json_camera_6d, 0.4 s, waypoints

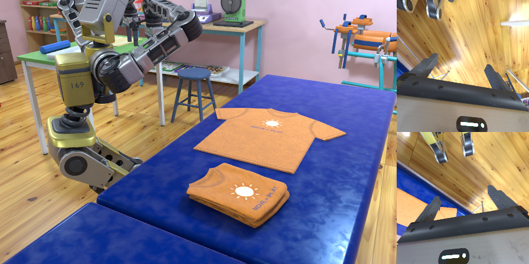R -180 -325 1532, 1 90 43, -41 -39 82, 110. L -327 -451 1807, 1 90 43, -41 -39 83, 110. Base. Camera 615, -1 -90 -43
{"right": {"position": [-0.180, -0.325, 1.532], "rotation": [-0.911, 0.188, -0.368, -0.413, -0.387, 0.825], "gripper": 0.110}, "left": {"position": [-0.327, -0.451, 1.807], "rotation": [-0.911, 0.188, -0.368, -0.413, -0.385, 0.825], "gripper": 0.110}, "base": [0.000, 0.000, 0.000]}

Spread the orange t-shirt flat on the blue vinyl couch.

{"right": {"position": [-0.180, -0.325, 1.532], "rotation": [-0.911, 0.187, -0.368, -0.413, -0.387, 0.824], "gripper": 0.110}, "left": {"position": [-0.325, -0.452, 1.806], "rotation": [-0.911, 0.188, -0.368, -0.413, -0.386, 0.825], "gripper": 0.110}, "base": [0.026, -0.002, -0.174]}
